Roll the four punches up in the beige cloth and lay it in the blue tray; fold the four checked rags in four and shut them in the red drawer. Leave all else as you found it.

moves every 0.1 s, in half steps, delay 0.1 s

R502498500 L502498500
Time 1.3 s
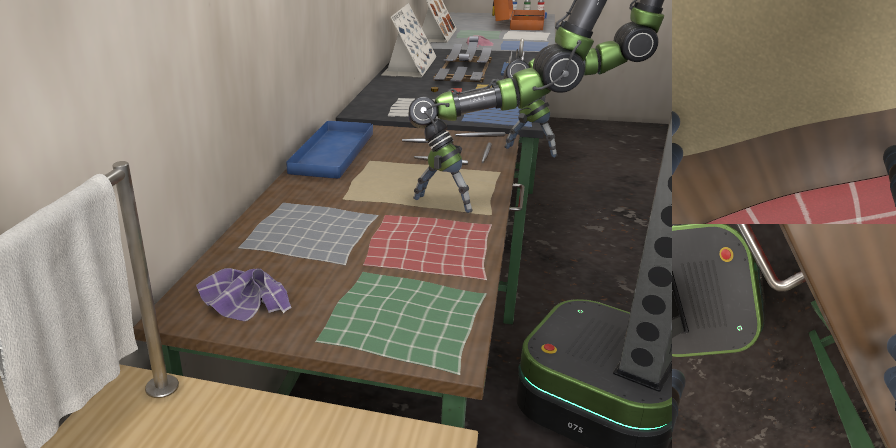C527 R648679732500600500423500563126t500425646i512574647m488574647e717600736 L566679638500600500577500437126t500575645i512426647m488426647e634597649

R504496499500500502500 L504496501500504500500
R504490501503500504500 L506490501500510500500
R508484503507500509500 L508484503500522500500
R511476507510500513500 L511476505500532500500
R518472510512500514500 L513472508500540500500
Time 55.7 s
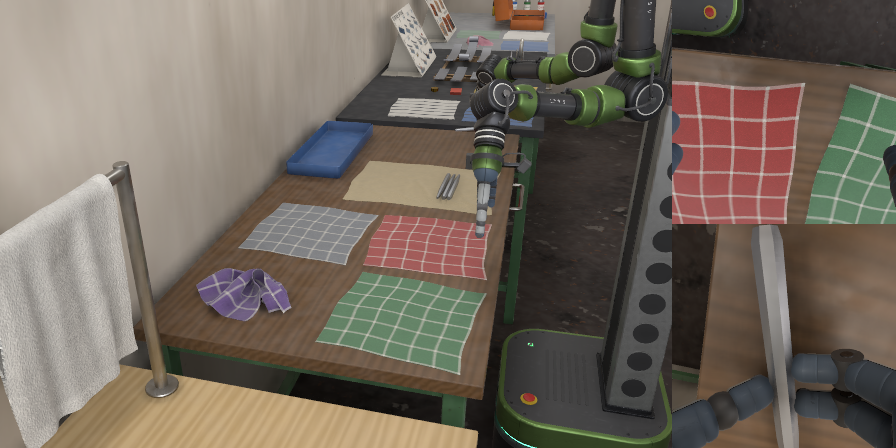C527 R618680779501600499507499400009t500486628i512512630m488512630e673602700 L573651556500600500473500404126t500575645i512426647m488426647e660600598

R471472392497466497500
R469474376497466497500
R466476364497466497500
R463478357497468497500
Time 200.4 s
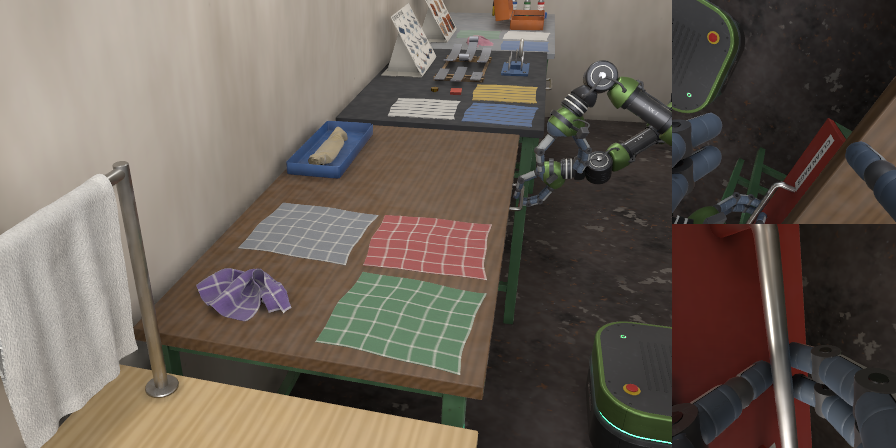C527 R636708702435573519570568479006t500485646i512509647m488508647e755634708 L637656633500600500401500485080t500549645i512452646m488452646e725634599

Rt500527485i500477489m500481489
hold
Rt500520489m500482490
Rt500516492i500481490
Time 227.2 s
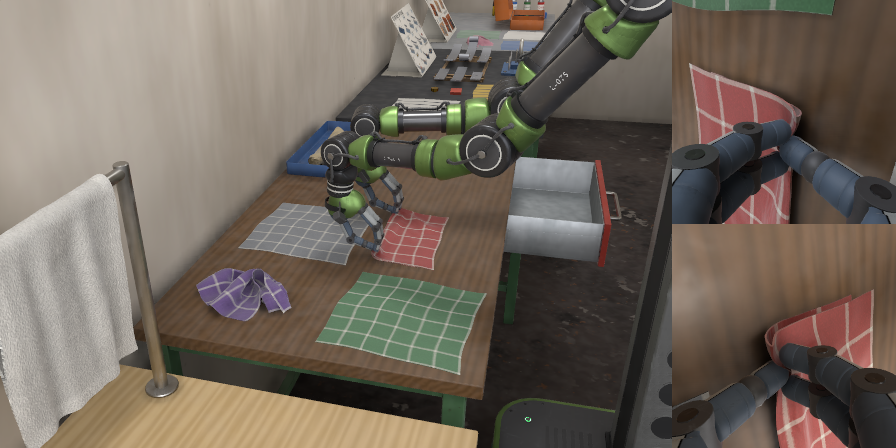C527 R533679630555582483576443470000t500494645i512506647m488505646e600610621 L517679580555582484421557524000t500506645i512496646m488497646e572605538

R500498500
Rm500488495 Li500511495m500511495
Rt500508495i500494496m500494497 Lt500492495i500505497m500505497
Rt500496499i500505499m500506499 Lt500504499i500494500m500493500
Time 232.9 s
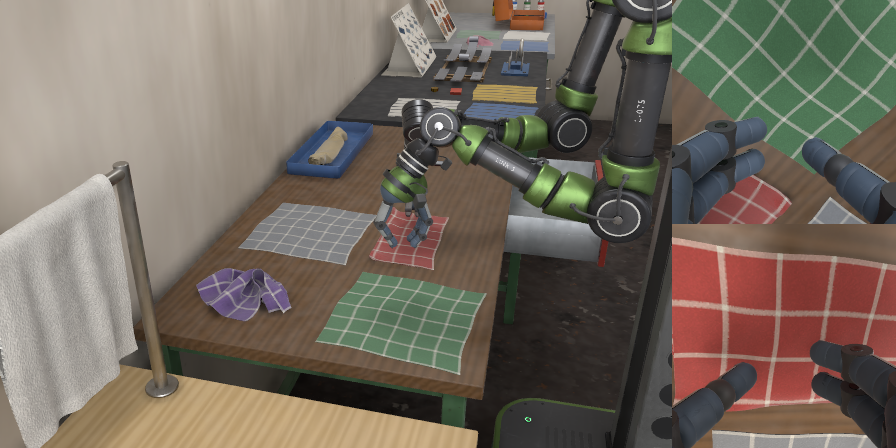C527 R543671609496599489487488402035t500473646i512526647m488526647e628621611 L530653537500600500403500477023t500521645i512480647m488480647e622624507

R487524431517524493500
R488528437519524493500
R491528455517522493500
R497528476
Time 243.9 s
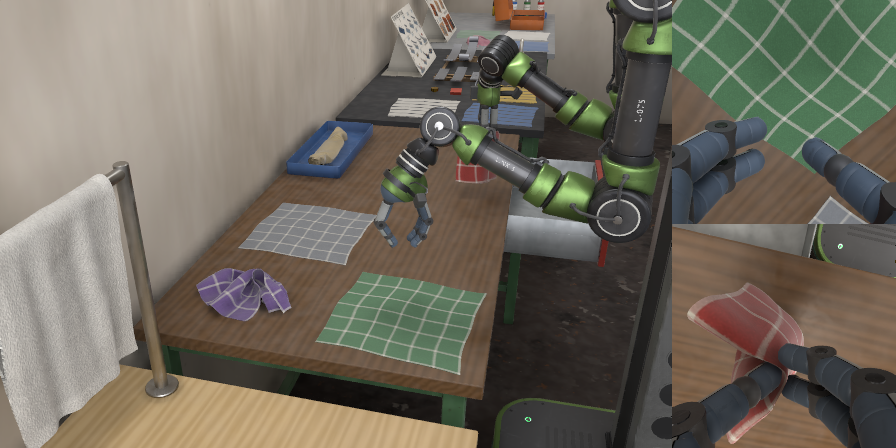C527 R596643662499600499501499400000t500491645i512505646m488504646e665622605 L530653537500600500403500477023t500521645i512480647m488480647e621624507

R598500574502512499500
R599502572502512499500
R601502571502512499500
R602502573502512499500
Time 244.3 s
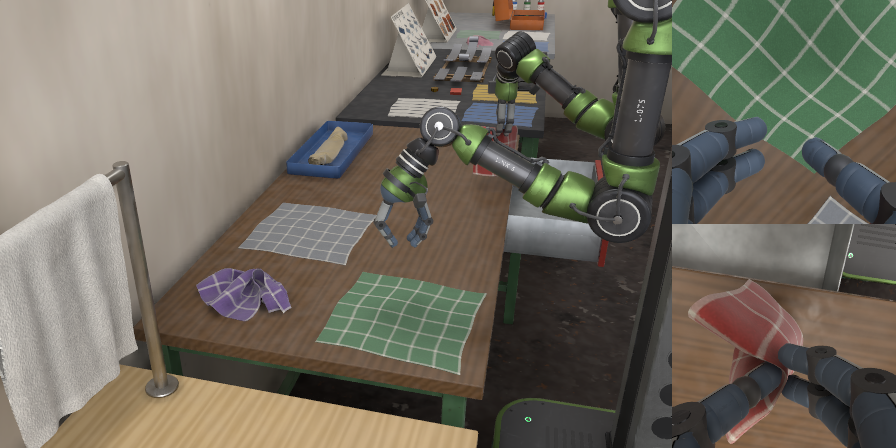C527 R610644673499600499495499400000t500491645i512505646m488504646e664622598 L530653537500600500403500477023t500521645i512480647m488480647e621624507

R602502573502512499500
R602502573501510498500
R599504572501510498500
R597504570501510498500
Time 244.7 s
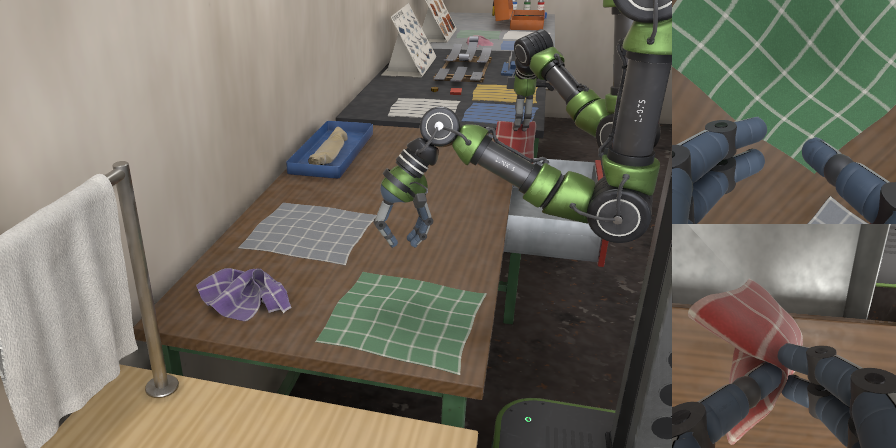C527 R627644686499600499488499401000t500491645i512505646m488504646e657622596 L530653537500600500403500477023t500521645i512480647m488480647e621624507

R593506569502512499500
R591506570502512499500
R586506569502512499500
R582506568502512499500
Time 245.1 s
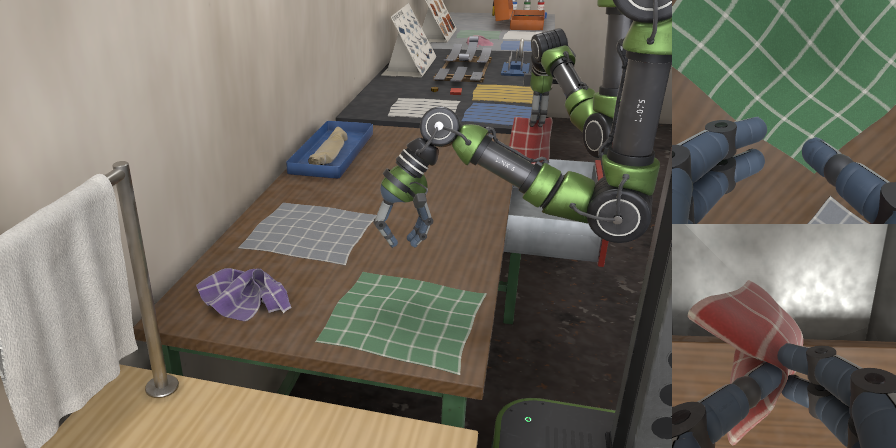C527 R639645695499600500483500401000t500491645i512505646m488504646e652623600 L530653537500600500403500477023t500521645i512480647m488480647e621624507

R574506568502510499500
R567508566502510499500
R562510565499510498500
R556514565
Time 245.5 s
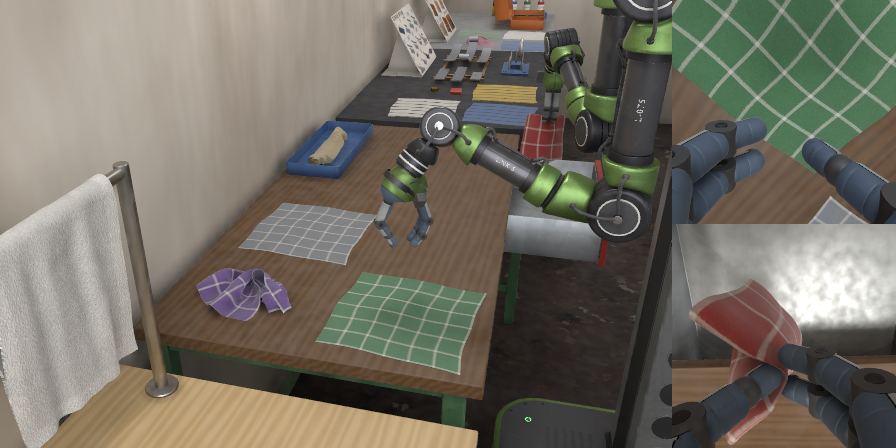C527 R651646706499600500478500403000t500491645i512505646m488504646e650624609 L530653537500600500403500477023t500521645i512480647m488480647e621624507

R552524566
R550534567502504499500
R550544565
R547552564502504499500
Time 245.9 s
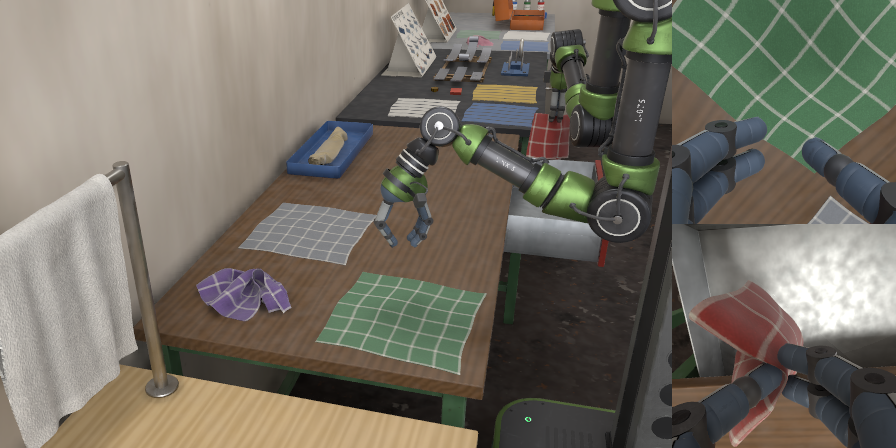C527 R659650716500600499474499403000t500491645i512505646m488504646e650624619 L530653537500600500403500477023t500521645i512480647m488480647e621624507

R545560562
R540566561
R537568556502502499500
R531568551
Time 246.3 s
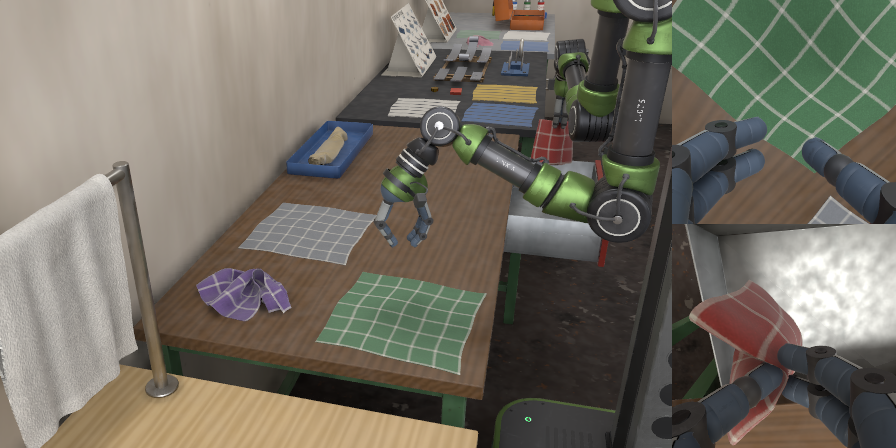C527 R666658726500600500473500404000t500491645i512505646m488504646e651623626 L530653537500600500403500477023t500521645i512480647m488480647e621624507

R525566543502502499500
R519564538
R516560533502502499500
R512560528
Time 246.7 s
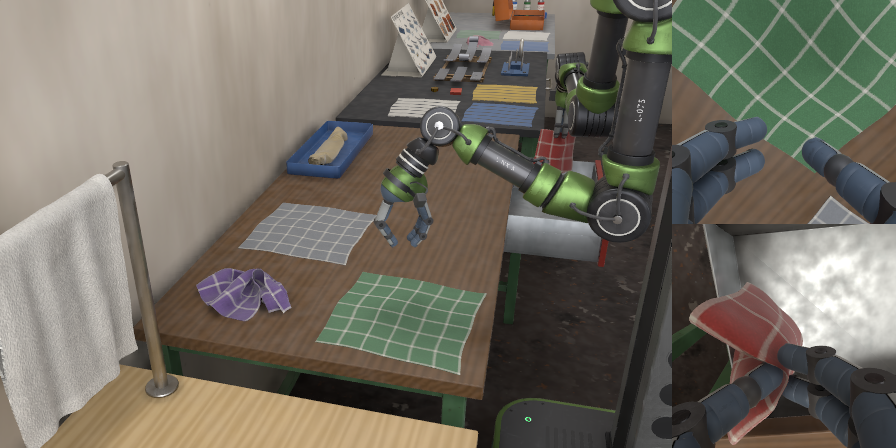C527 R670669734500600500472500404000t500491645i512505646m488504646e652622632 L530653537500600500403500477023t500521645i512480647m488480647e621624507

R509558524
R507556519
R506550513
R505538509
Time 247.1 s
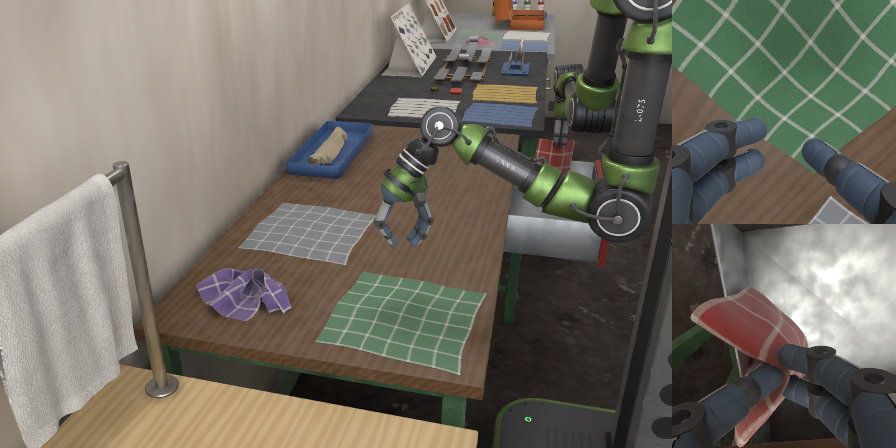C527 R671679738500600500471500404000t500491645i512505646m488504646e653621637 L530653537500600500403500477023t500521645i512480647m488480647e621624507

R503524503
hold
R501504498
hold
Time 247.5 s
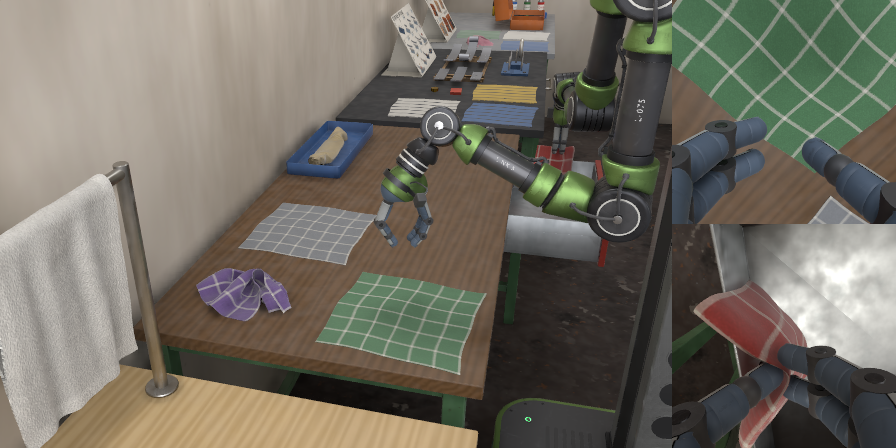C527 R672684739500600500471500404000t500491645i512505646m488504646e653621637 L530653537500600500403500477023t500521645i512480647m488480647e621624507

hold
hold
hold
hold
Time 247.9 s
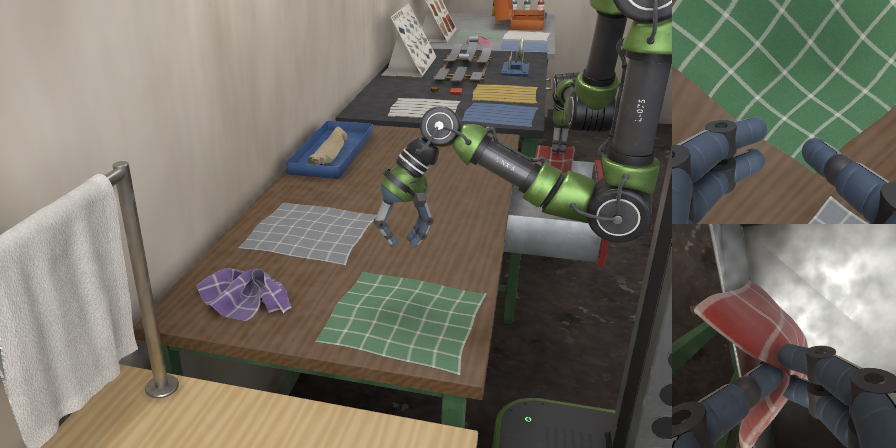C527 R672684739500600500471500404000t500491645i512505646m488504646e653621637 L530653537500600500403500477023t500521645i512480647m488480647e621624507

R501496498
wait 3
R499502490
R496508480504500499500
R491518467506500498500
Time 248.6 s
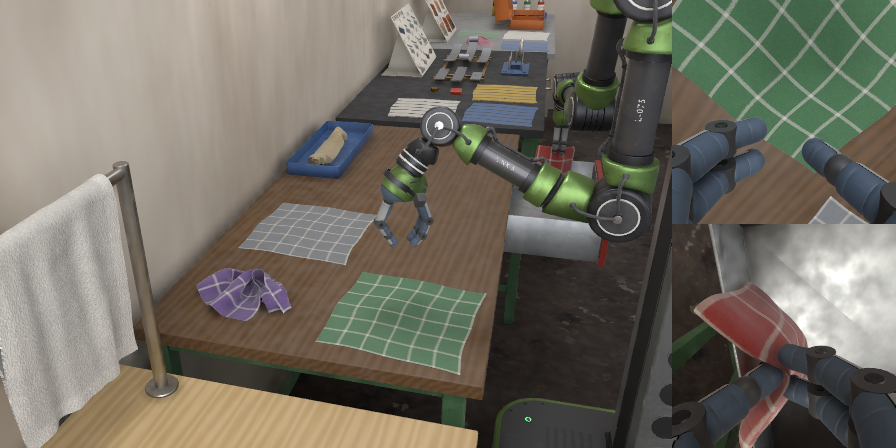C527 R672684739500600500471500404000t500491645i512505646m488504646e653621637 L530653537500600500403500477023t500521645i512480647m488480647e621624507

R488524458510500497500
R486530450512500497500
R487532448514500498500
R487536446513500496500
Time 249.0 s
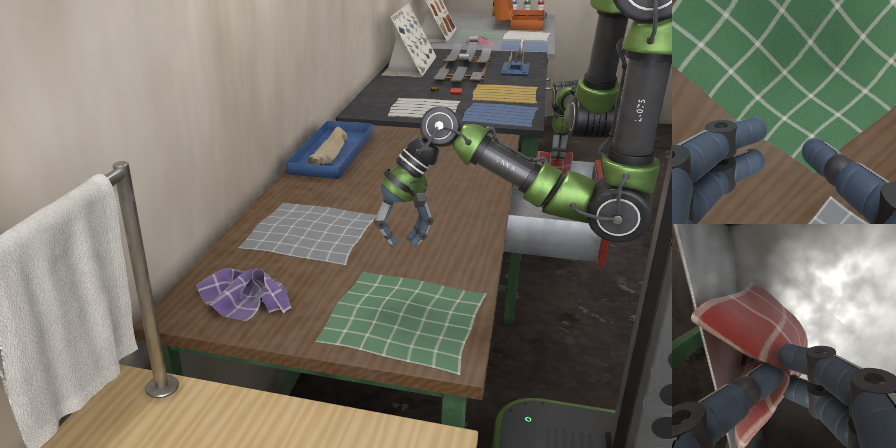C527 R670688733502600505472505404000t500491645i512505646m488504646e652623630 L530653537500600500403500477023t500521645i512480647m488480647e621624507

R487538448513500496500
R485540448515500496500
R486542450515500496500
R486542450515500496500
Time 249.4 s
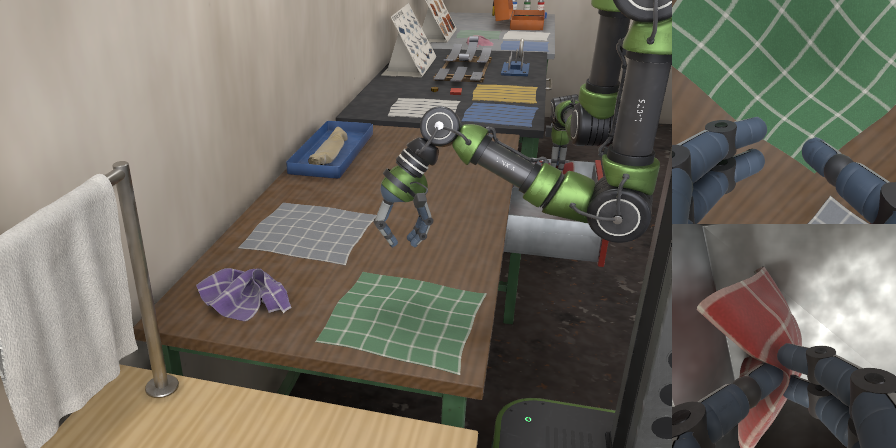C527 R668694726504599512472513405000t500491645i512505646m488504646e650624619 L530653537500600500403500477023t500521645i512480647m488480647e621624507

R486544450515500496500
R488544449515500496500
R488544451515500496500
R488542451515500496500
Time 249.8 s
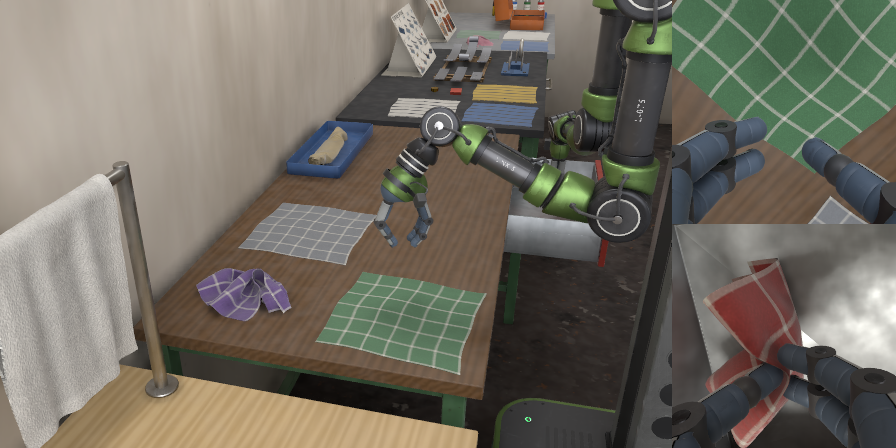C527 R665701718507598521472522407000t500491645i512505646m488504646e649624608 L530653537500600500403500477023t500521645i512480647m488480647e621624507

R488542451515500496500
R487540454517500495500
R487538456517500495500
R487536456518500497500
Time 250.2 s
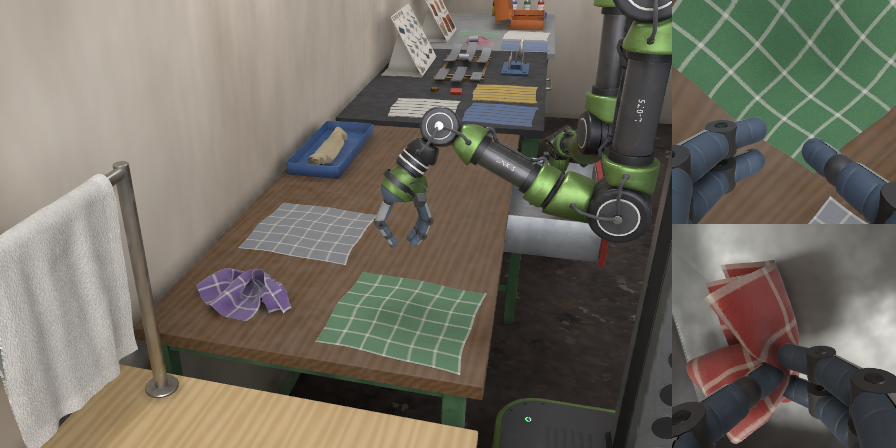C527 R663707711510595529472531409000t500491645i512505646m488504646e649623601 L530653537500600500403500477023t500521645i512480647m488480647e621624507

R488534458518500497500
R488532458518500497500
R489532460517500495500
R487530460519498495500
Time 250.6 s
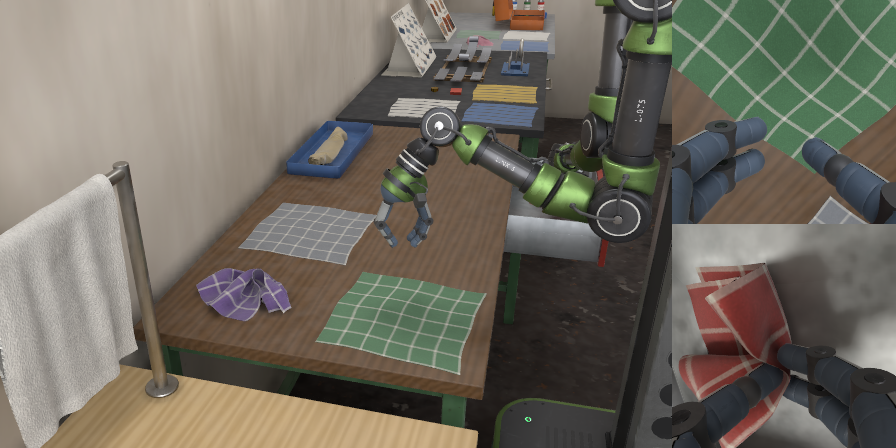C527 R662712706511592536473538412000t500491645i512505646m488504646e649622597 L530653537500600500403500477023t500521645i512480647m488480647e621624507

R487528462519498495500
R489524468519498495500
R490520474516498498500
R493512483
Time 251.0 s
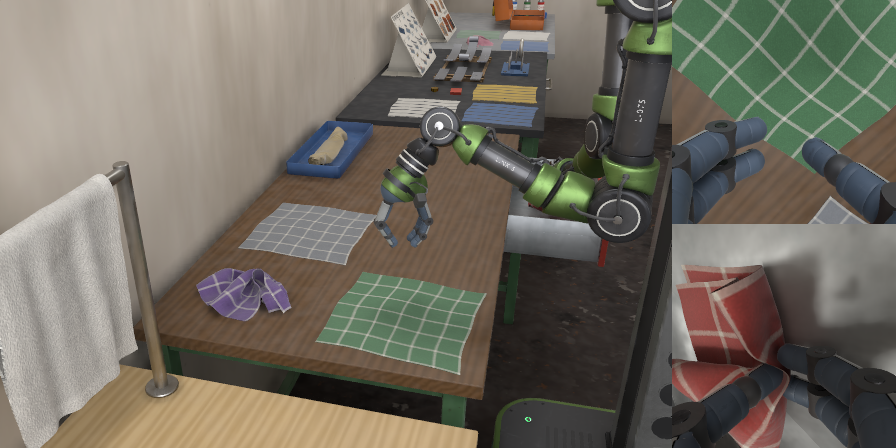C527 R660716700514588545475547415000t500491645i512505646m488504646e650622593 L530653537500600500403500477023t500521645i512480647m488480647e621624507

hold
hold
R501500498502500499500
R502500499
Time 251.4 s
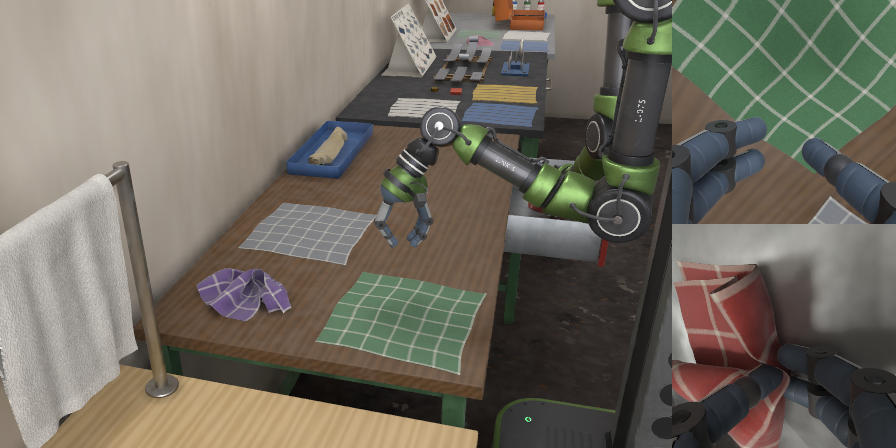C527 R659717699514587548475550417000t500491645i512505646m488504646e651622592 L530653537500600500403500477023t500521645i512480647m488480647e621624507

hold
hold
hold
Rt500510495i500493496m500492496
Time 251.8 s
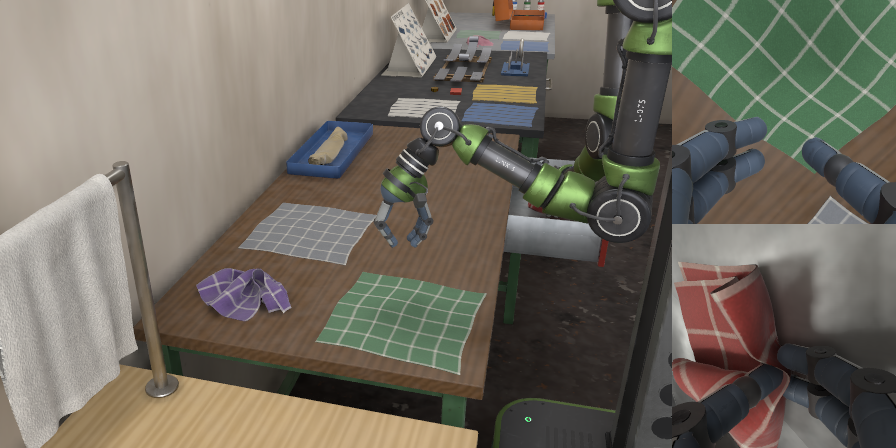C527 R659718699514586548475550417000t500491645i512505646m488504646e651622592 L530653537500600500403500477023t500521645i512480647m488480647e621624507

Rt500502498i500502499m500501499
Rt500492500i500512500m500512500
Rt500487501i500516501m500516501
Rt500486502i500515501m500516501
Rt500492501i500509501m500509501
Ri500503500m500504500
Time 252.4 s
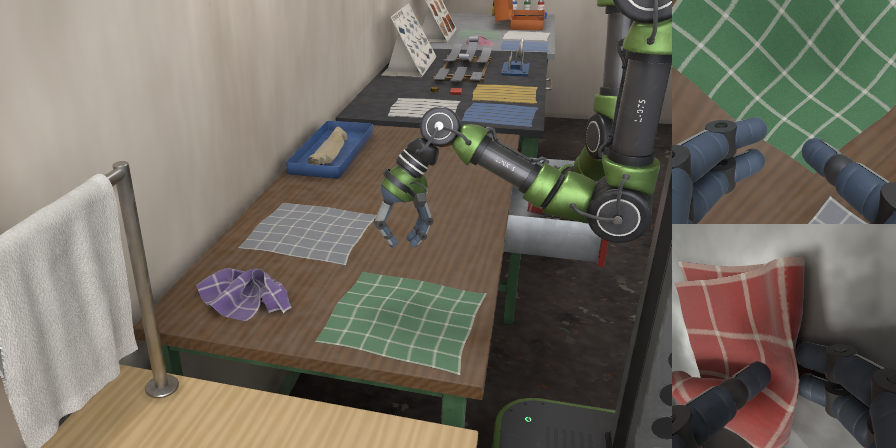C527 R659718699514586548475550417023t500479646i512520647m488519647e651622592 L530653537500600500403500477023t500521645i512480647m488480647e621624507

hold
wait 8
R499498496498500501500
R497494490494500502500
R495486483492500502500
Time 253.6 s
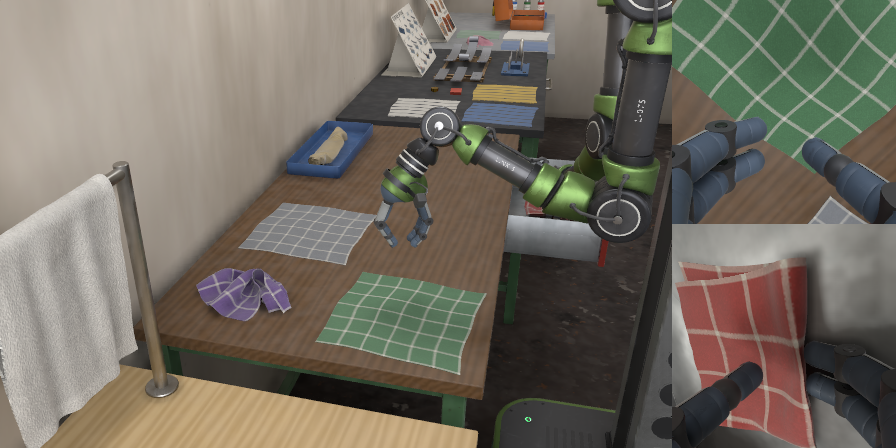C527 R659718699514586548475550417027t500477646i512521647m488521647e651622592 L530653537500600500403500477023t500521645i512480647m488480647e621624507

R495476476488500503500
R495468476487500504500
R496460480487500504500
R497454488483500505500
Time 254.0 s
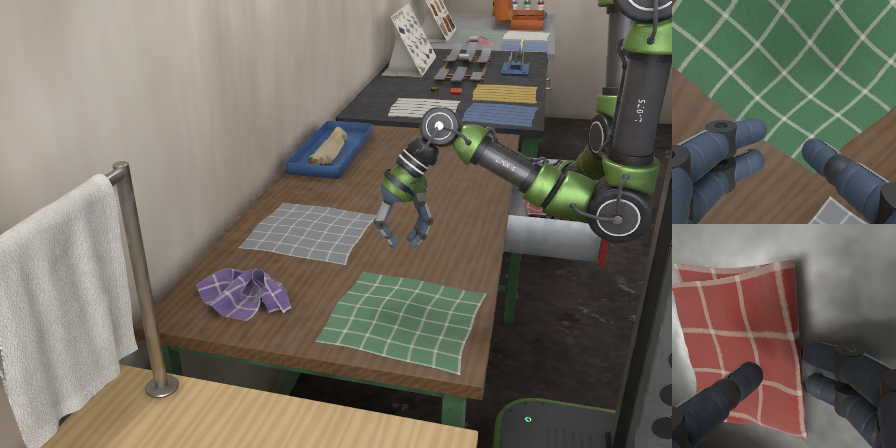C527 R659715696513589544474546415027t500477646i512521647m488521647e651620588 L530653537500600500403500477023t500521645i512480647m488480647e621624507

R498450494481500505500
R496444501479498506500
R495440504477496508500
R491430507474496510500
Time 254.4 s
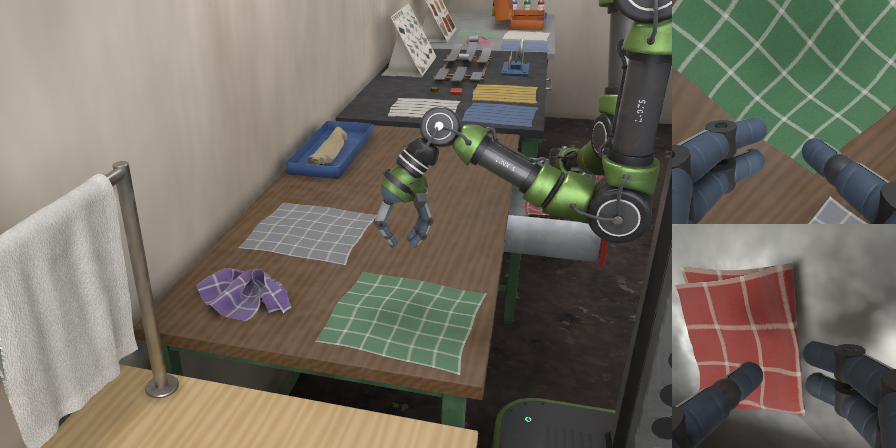C527 R658708694511593535473537411027t500477646i512521647m488521647e651619584 L530653537500600500403500477023t500521645i512480647m488480647e621624507

R490418509472496510500
R484406511469494509500
R481394514467494509500
R481390514469494509500
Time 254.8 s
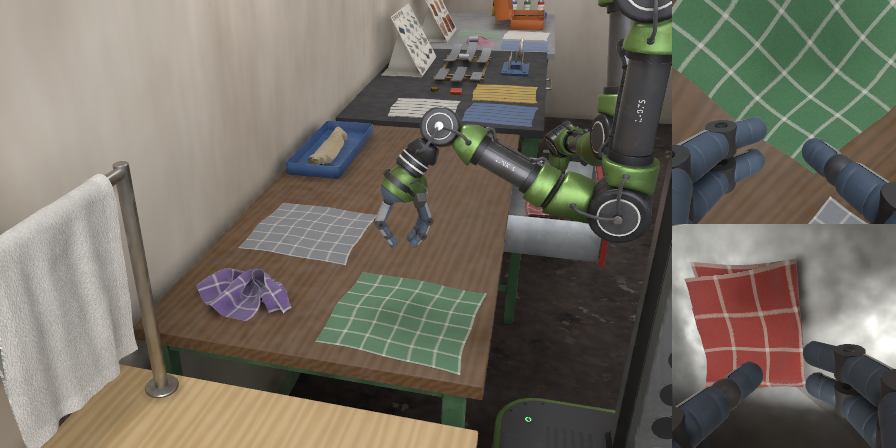C527 R657696695507597522472523407027t500477646i512521647m488521647e650619585 L530653537500600500403500477023t500521645i512480647m488480647e621624507

R483400513474494510500
R489422512479496508500
R494450508
hold
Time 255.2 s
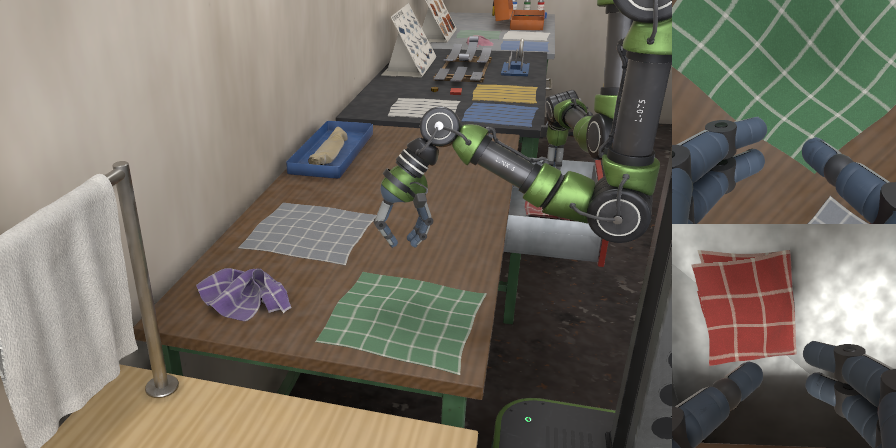C527 R654680697502600507475508404027t500477646i512521647m488521647e650621591 L530653537500600500403500477023t500521645i512480647m488480647e621624507

hold
hold
hold
R482488503498494501500t500498500i500503500m500502500 L502500501t500503500i500498500m500498500
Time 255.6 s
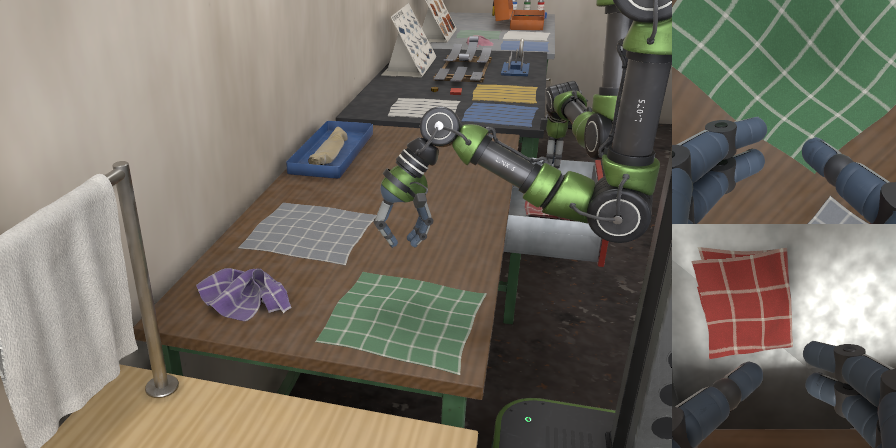C527 R654678698501600505475506403027t500477646i512521647m488521647e650621591 L530653537500600500403500477023t500521645i512480647m488480647e621624507

R459476510498486499500t500496500i500504500m500504500 L504500505500504500500t500506500i500494500m500495500
R427456514496474499500 L507502510500508500500i500495500m500495500
R403444517496466499500t500498500 L508504514500510500500
R388438515494460502500 L509504518501512502500t500501500
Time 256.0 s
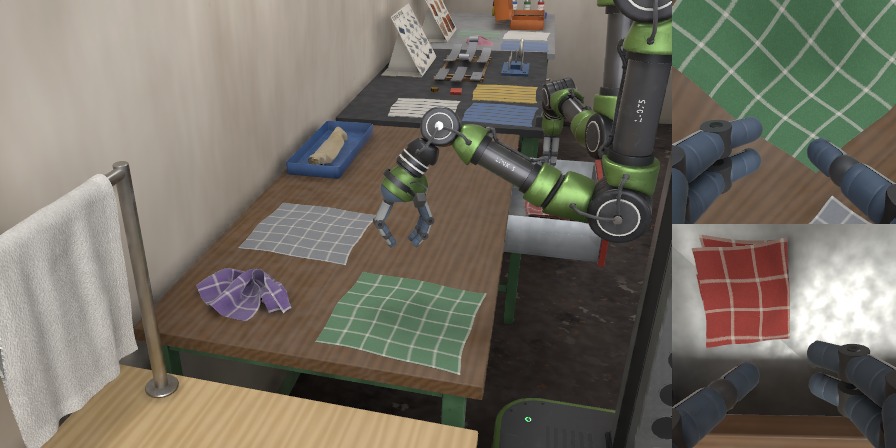C527 R649675699501600504480505402033t500474646i512524647m488524647e651622593 L530653538500600500402500479031t500525645i512477647m488477647e621624507

R382442511494458502500 L509504518501512502500
R387450503494458502500 L510504520501514502500
R390460494494458502500 L512504520500514500500
R390470479497458503500 L511506518500514500500
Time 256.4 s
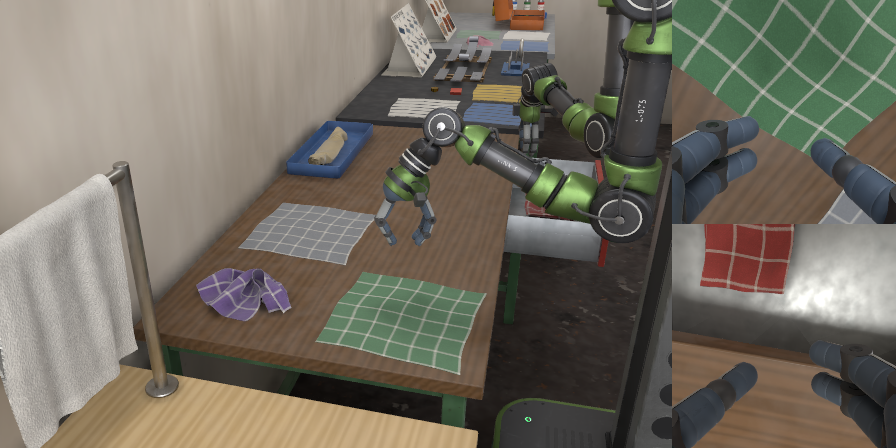C527 R632667701501600502501502400034t500474646i512525647m488525647e653623600 L531654540500600500401500485033t500526645i512475647m488475647e622624506

R390476465497460503500 L511506518500514500500
R387480447499460502500 L511508518502514499500
R385482433499460502500 L511508518502514499500
R385484416499460502500 L513508517502512499500
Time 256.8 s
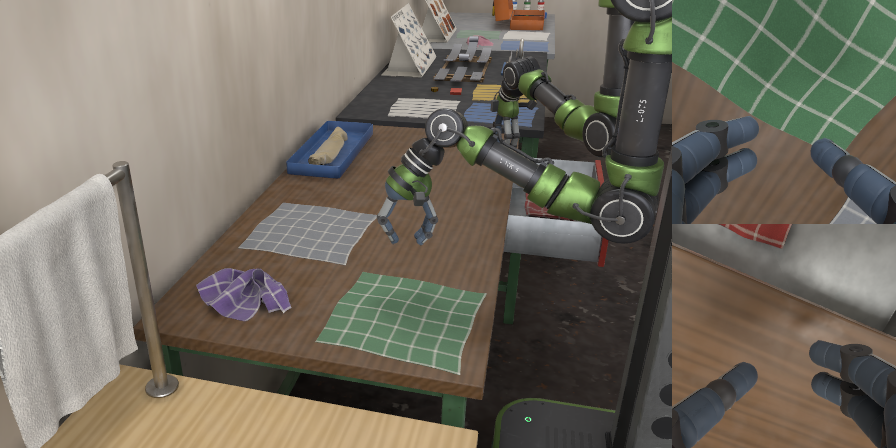C527 R615663697501600500522500403034t500474646i512525647m488525647e655623603 L533655544500600499400500492034t500526645i512475647m488475647e623624506

R386486406499462502500 L513508517500512500500
R389488394499462502500 L514506519500514500500
R395490388501462502500 L514508519500514500500
R405492384501460502500 L514508521500514500500
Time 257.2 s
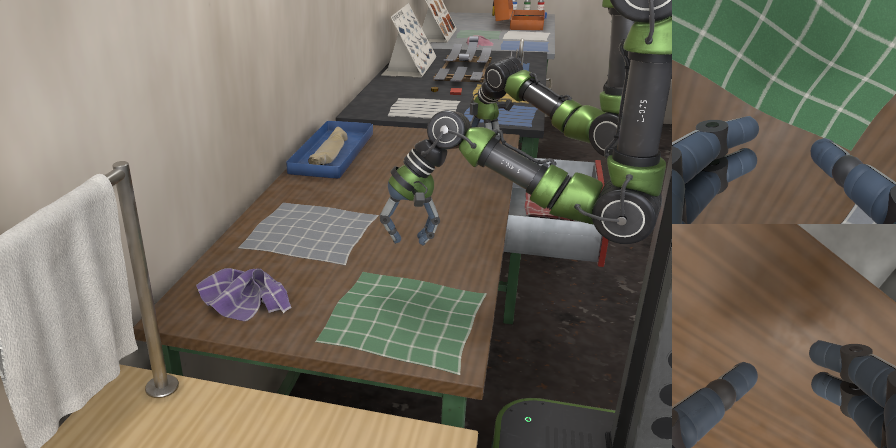C527 R597660684500600500542500409034t500474646i512525647m488525647e658623603 L534656546500600500400500499034t500526645i512475647m488475647e624624505

R416494380498460501500 L514508521500514500500
R429496381498462501500 L514508521500514500500
R439498380498462501500 L515508523500516500500
R445500380499464502500 L513508523502518499500
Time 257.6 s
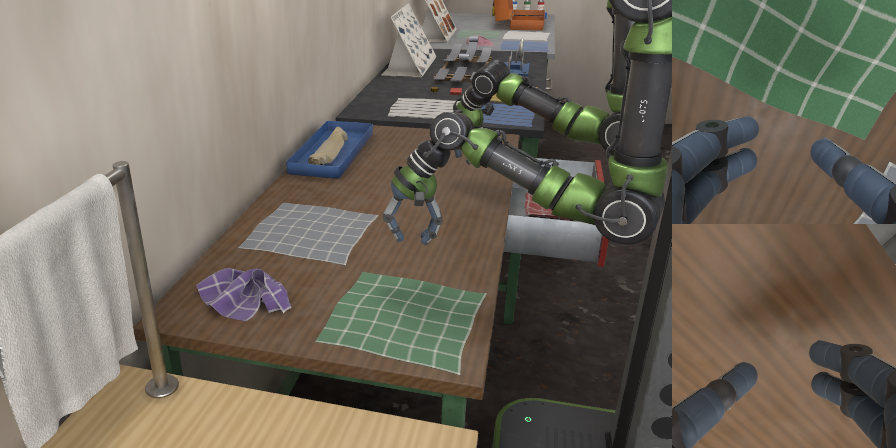C527 R583659667501600501560500420034t500474646i512525647m488525647e663623605 L536658550500600499400500507034t500526645i512475647m488475647e624624505

R451500379499464502500 L515508525502518499500
R452502376498464501500 L515508525502518499500
R454502376498462501500 L518508526501518502500
R453504372498462501500 L516508529501520502500
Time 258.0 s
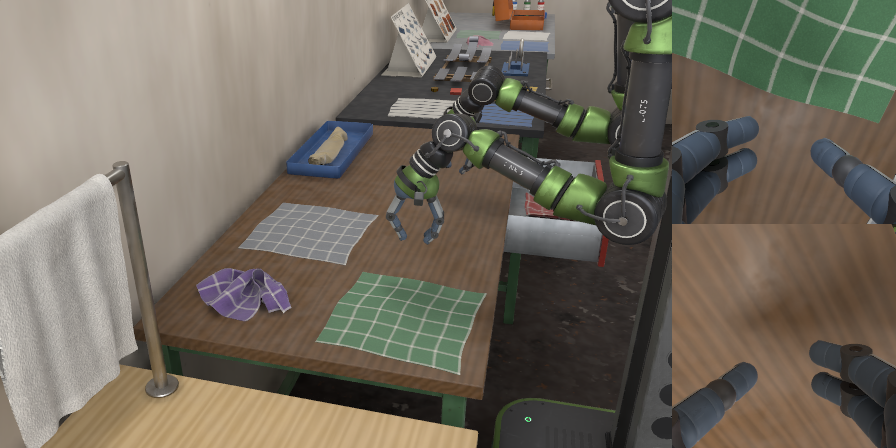C527 R574660649500600501574501433034t500474646i512525647m488525647e667622608 L538659553500600500401500516034t500526645i512475647m488475647e625624504

R455506369498462501500 L518508528500520500500
R456508367498464501500 L518508528500520500500
R458510368498464501500 L518508528500518500500
R465508383498470501500 L515506525500516500500
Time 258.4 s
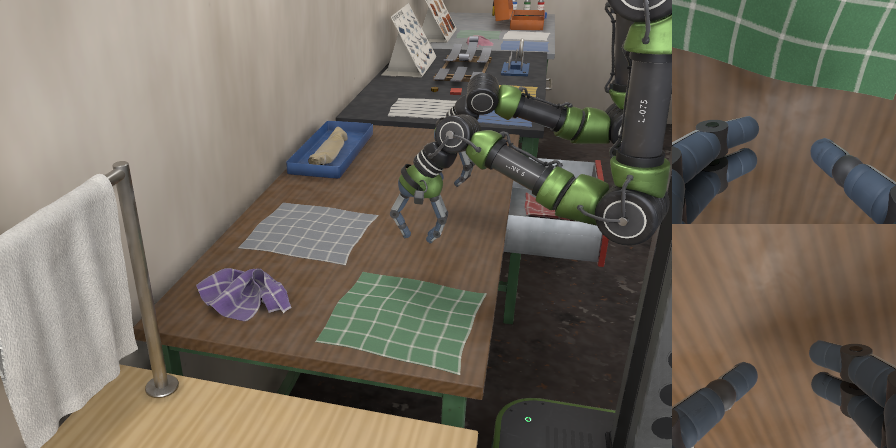C527 R567660629500600501586500449034t500474646i512525647m488525647e666623613 L541661558500600500403500526034t500526645i512475647m488475647e625624503

R473508406498474501500 L512506521502512499500
R482506438 L508504514502508499500
L506502507
R498500486
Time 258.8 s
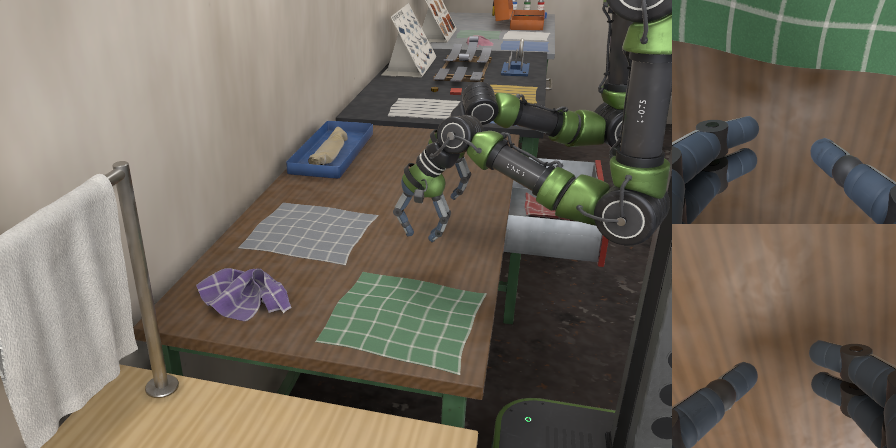C527 R562662614500600501592500462034t500474646i512525647m488525647e662623615 L542662561500600500406500533034t500526645i512475647m488475647e625624503

hold
hold
hold
hold
B500506500
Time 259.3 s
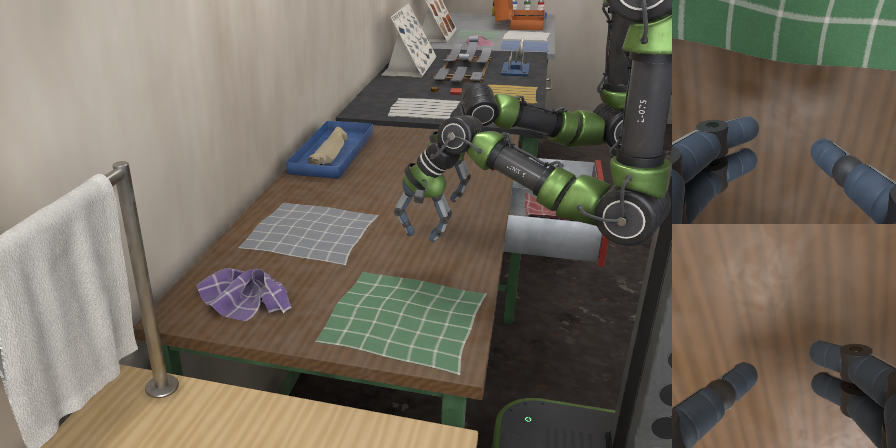C527 R562662612500600500593500463034t500474646i512525647m488525647e662623616 L543662562500600500406500534034t500526645i512475647m488475647e625624503

B500516499
B500529499
B500541499
B500551499
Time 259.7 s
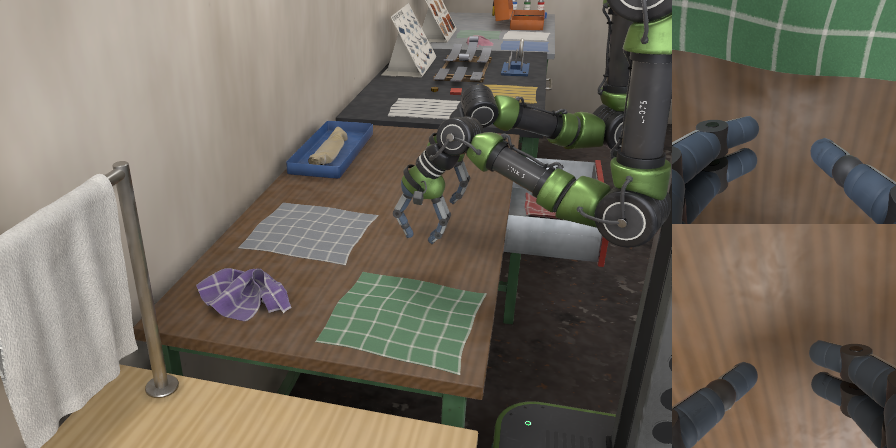C527 R561662608500600500593500463034t500474646i512525647m488525647e660623610 L541662558500600500406500534034t500526645i512475647m488475647e624624498

B500559498
B500564498
B500567498
B500567498
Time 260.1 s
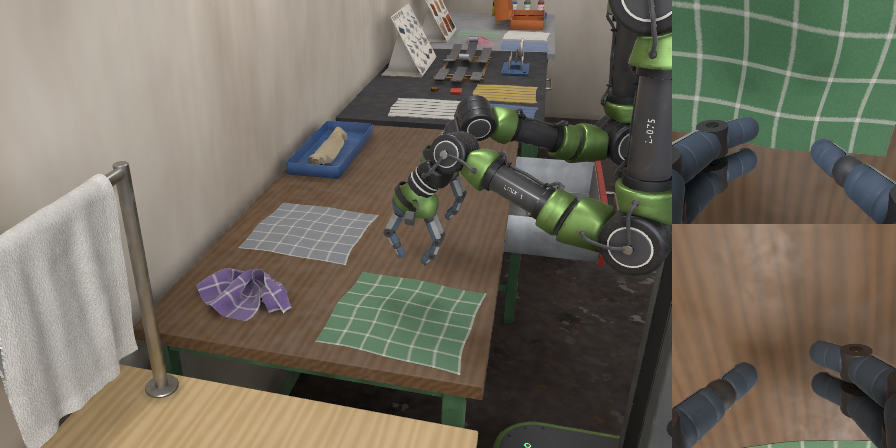C527 R554662584500600500593500462034t500474646i512525647m488525647e654623588 L535662534500600500406500534034t500526645i512475647m488475647e617624476

B500564498
B500560498
L502498501 B500554499
B500546499
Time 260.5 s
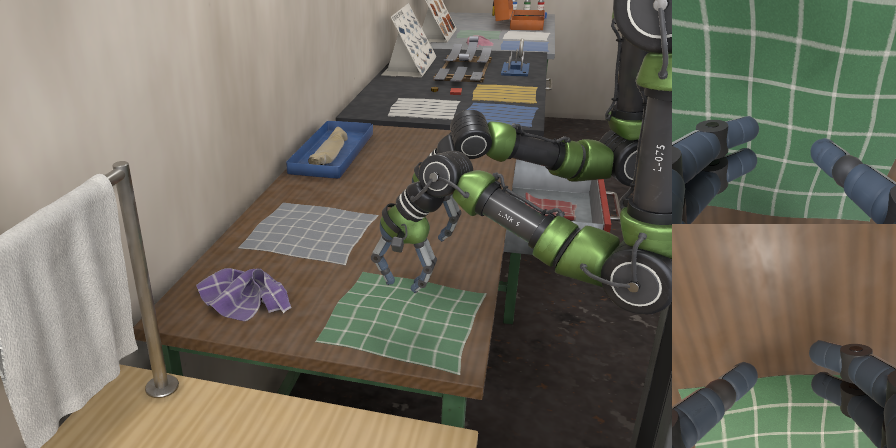C527 R547662559500600500592500462034t500474646i512525647m488525647e647623562 L527662509500600500406500535034t500526645i512475647m488475647e609624450

B500535499
B500522499
B500510500
hold
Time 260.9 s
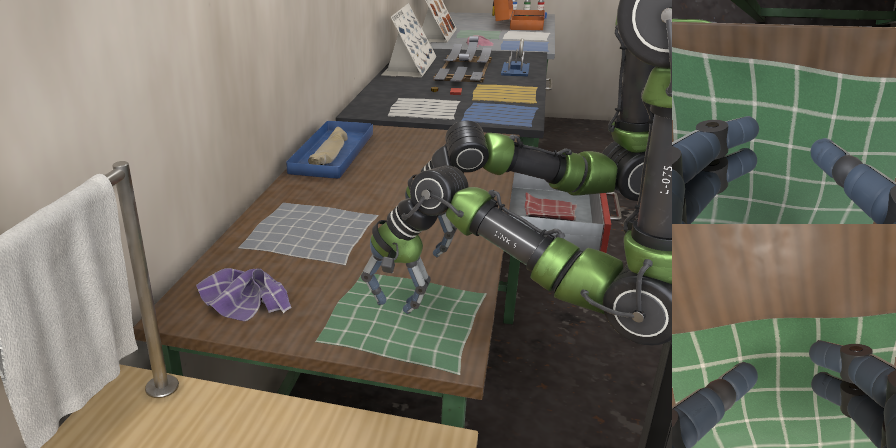C527 R542662544500600501592500462034t500474646i512525647m488525647e643623548 L523662495500600501406500535034t500526645i512475647m488475647e605624436

hold
hold
hold
hold
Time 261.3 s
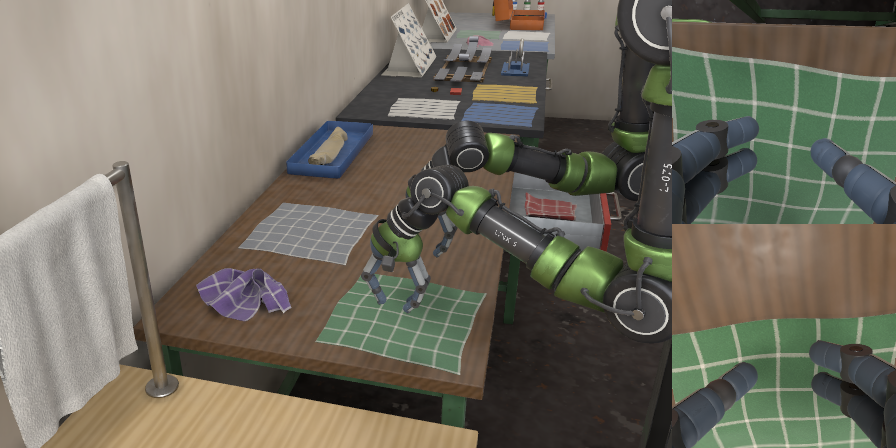C527 R543662546500600500592500462034t500474646i512525647m488525647e643623547 L523662496500600500406500535034t500526645i512475647m488475647e605624435

hold
hold
hold
hold
